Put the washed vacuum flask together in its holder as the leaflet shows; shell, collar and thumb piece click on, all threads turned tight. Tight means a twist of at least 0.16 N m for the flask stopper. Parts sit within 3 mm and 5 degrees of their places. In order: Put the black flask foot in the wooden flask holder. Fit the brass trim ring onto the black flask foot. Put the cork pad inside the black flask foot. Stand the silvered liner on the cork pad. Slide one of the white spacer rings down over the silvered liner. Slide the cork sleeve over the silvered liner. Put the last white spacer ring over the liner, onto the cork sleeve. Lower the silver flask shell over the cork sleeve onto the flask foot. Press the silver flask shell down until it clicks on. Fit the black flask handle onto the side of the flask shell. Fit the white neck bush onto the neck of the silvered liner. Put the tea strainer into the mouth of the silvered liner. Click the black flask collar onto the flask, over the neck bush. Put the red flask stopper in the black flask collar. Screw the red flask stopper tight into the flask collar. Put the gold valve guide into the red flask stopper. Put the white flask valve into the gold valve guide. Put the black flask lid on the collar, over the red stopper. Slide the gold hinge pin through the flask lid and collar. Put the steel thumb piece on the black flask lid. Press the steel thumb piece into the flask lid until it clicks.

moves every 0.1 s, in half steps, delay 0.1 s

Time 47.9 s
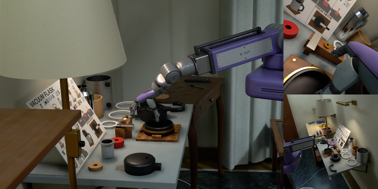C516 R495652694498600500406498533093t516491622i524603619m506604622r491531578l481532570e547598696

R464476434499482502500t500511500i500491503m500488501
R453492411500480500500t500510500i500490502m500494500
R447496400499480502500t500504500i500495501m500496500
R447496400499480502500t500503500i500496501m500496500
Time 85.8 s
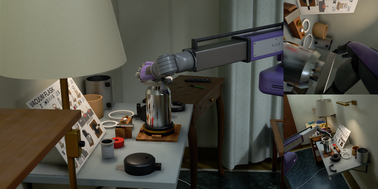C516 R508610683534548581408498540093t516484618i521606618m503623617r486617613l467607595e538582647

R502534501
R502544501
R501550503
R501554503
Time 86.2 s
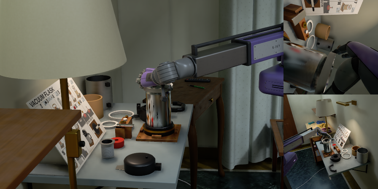C516 R508617683534548581408498540093t516484618i521606618m503623617r486617613l467607595e539587647

R501554503
R502554501
R502554501
R502554501
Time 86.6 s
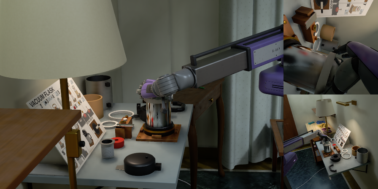C516 R508629683534548581408498540093t516484618i521606618m503623617r486617613l467607595e538597647

R502554501
R502554501
R502548501
R502540501
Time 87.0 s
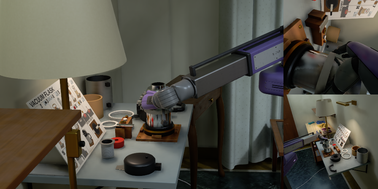C516 R508641683534548581408498540093t516484618i521606618m503623617r486617613l467607595e538607647

R501522503
hold
hold
hold
R502510501
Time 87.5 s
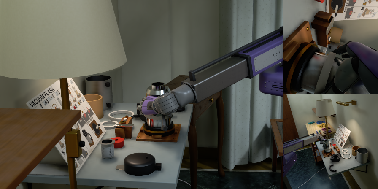C516 R508645683534548581408498540093t516484618i521606618m503623617r486617613l467607595e538612647

R502524501
R501532503
R501532503
R501526503
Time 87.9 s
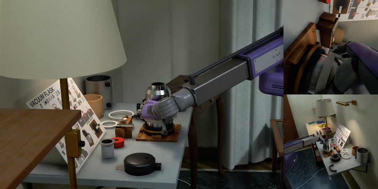C516 R508650684534548581408498540093t516484618i521606618m503623617r486617613l467607595e538616647

R502520501
R502510501
hold
hold
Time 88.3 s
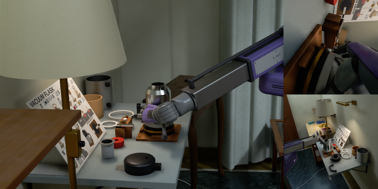C516 R508654684534548581408498540093t516484618i521606618m503623617r486617613l467607595e538620647

Rt500506502i500494502m500504498r499504498l499501499
Rt500502501i500498501m500501500r500501499l500501500
Rt500499500i500501500r500499500
Rm500499500r500499500
Rt500499499i500501499l500501499
Rt499499499m500501498r500502499
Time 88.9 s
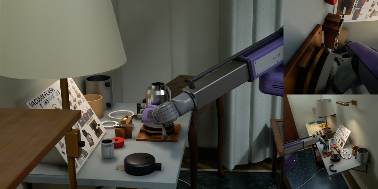C516 R508654684534548581408498540093t516482618i521608617m503624616r485618612l467608594e538620647

Rt499497498i500503497m500503497r500504498l500503497
Rt500492497i500509494m500504495r501506495l501506494
Rt500492496i500510493m501501496l503506494
Rt501495498m501497499r502502498l503505495
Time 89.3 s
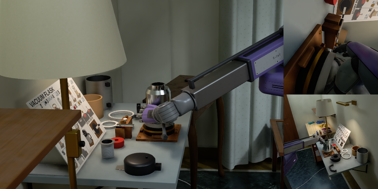C516 R508654684534548581408498540093t515477616i521613613m503627613r486623609l467613590e538620647

Rt500498499m501495501r501499501l503502498
Rm500495501r501497502
R500498500r500497502
R494492487m500498501
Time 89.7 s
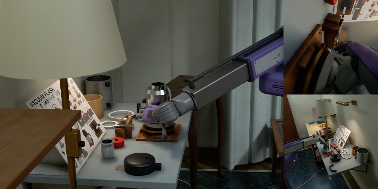C516 R508654684534548581408498540093t516475615i522618609m504622613r487622609l470616587e538620647

R489480472
R489458465
R491438470
R492416479
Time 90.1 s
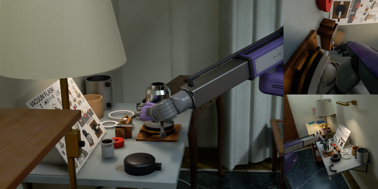C516 R506648678534548581408498540093t515475615i522618609m504621614r487621610l471616587e536617643

R496404488
R500394496
R499388502499500502500
R495384508497502505500
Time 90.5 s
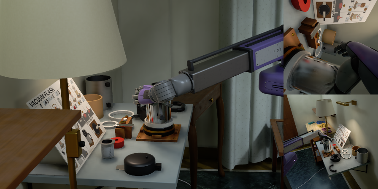C516 R505625675534549581408498540093t515475615i522618609m504621614r487621610l471616587e535595640

R488390519494506510500
R472408537489510521500
R456432555481516533500
R445460567476518542500
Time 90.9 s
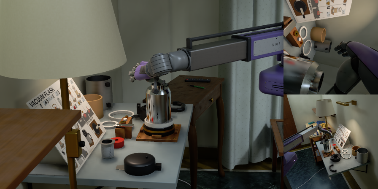C516 R500608680532557575411491545093t515475615i522618609m504621614r487621610l471616587e533580644

R442482572472520544500
R442494572474520545500
R443500571474518545500
R445502572474518545500
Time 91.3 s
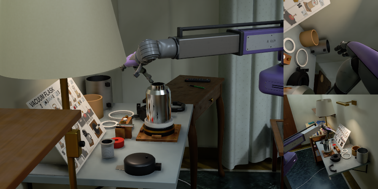C516 R488605694521579558424475560093t515475615i522618609m504621614r487621610l471616587e525572659

R447502573474518545500
R445502572473520547500
R445504572473520547500
R446504570474518545500
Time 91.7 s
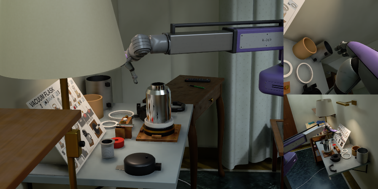C516 R474607709497592538446467577093t515475615i522618609m504621614r487621610l471616587e518570679

R448506571474518545500
R449506569472518544500
R448506571471520546500
R445506572473520547500
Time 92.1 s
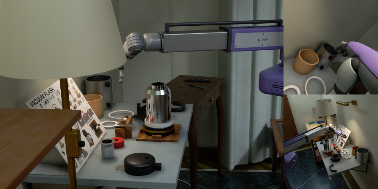C516 R461609723472594521468470590093t515475615i521618609m504621614r487621610l471616587e513571695

R446506570473520547500
R447508568474518545500
R449508569474518545500
R449510569474520545500
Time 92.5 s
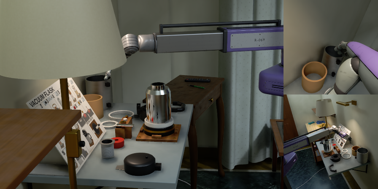C516 R450610735449585511486479597093t515475615i521618609m504621614r487621610l471616587e509574706

R447512568473520547500
R448526564474520545500
R451544561476518542500
R463572547482514531500
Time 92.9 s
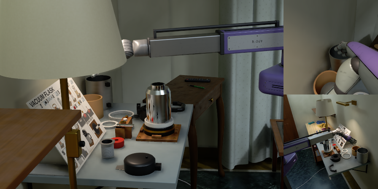C516 R438614748426567505505497600093t515475615i521618609m504621614r487621610l471616587e503581718

R477596528489508521500
R492604512
R501600503498502503500
R503578499
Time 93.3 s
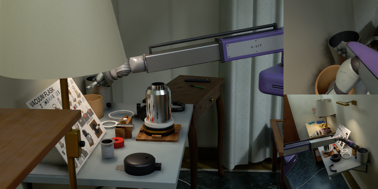C516 R433633754418557505510505599093t515475615i521618609m504621614r487621610l471616587e499600725

R503554499
R504526500
hold
R503498499
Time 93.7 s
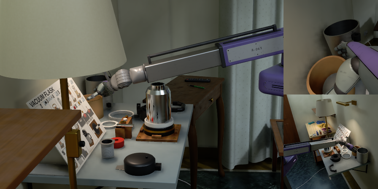C516 R434643754418557505510505599093t515475615i521618609m504621614r487621610l471616587e499611724

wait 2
R503506499
R503514499
R503518499501498498500
R503514499
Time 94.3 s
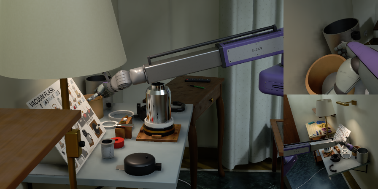C516 R434645754418557505510505599093t515475615i521618609m504621614r487621610l471616587e499612724

R502512501500500500500
R502512501
hold
hold
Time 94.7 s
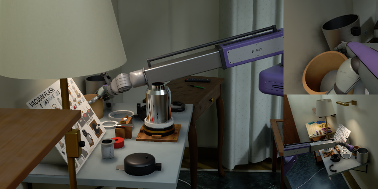C516 R433648754418557505510505599093t515475615i521618609m504621614r487621610l471616587e499615724

hold
R503498499
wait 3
R504496500t500504501i500498502m500495503r500496503l501496503
Rt500506502i500496503m500494504r500495504l501495505
Rm500494504r500495504
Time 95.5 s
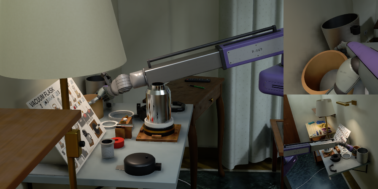C516 R434648754418557505510505599093t515478616i521617611m504617616r487618612l471613590e499615724

Rt500505502i500495503m500495503r500494504l500497503
Ri500496503m500495503r500493504l500495504
Ri500500501m500495503r500493504
Rt499498499i500502499m500495503r500494503l500496503
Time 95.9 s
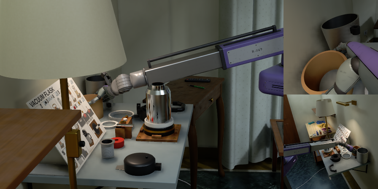C516 R434648754418557505510505599093t515481617i522614613m504612620r487610617l471608594e499615724

Rt500501501i499498501m500500499r500497501l500496503
Rt500506502i499495501m500499499
Rt501512504i500493503
Rm500498500
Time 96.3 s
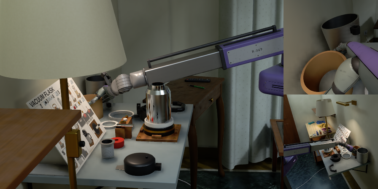C516 R434648753418557505510505599093t515482618i521612613m504611619r487608617l471604597e499615724

Rt500510503i500494503m500495502l500499501
Ri499493503
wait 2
R507482493500494500500
R514464483500488500500
R527444465500478500500r500501500
